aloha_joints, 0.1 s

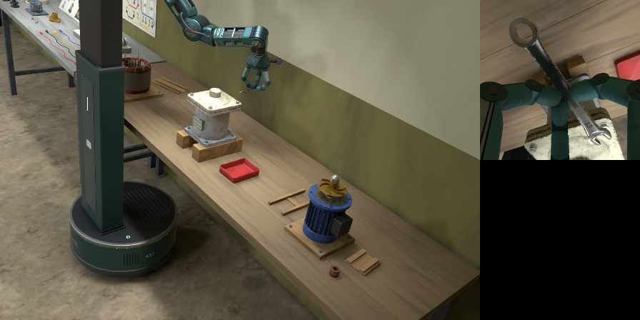R joints 62 38 66 40 -105 91, 368 -408 256, -1 -3 -100, -81 -59 2, 8, tips 0 -8 137, 18 10 137, -7 4 137. Torso joints 834. Base. Camera -893 -1738 986, 59 63 -51, 78 -62 13
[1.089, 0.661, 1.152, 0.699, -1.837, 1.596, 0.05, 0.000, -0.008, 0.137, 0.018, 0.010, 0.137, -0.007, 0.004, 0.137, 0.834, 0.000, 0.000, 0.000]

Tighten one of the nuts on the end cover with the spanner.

[1.098, 0.642, 1.142, 0.702, -1.804, 1.575, 0.00, 0.000, -0.004, 0.134, 0.013, 0.008, 0.134, -0.001, 0.001, 0.133, 0.834, 0.000, 0.000, 0.000]
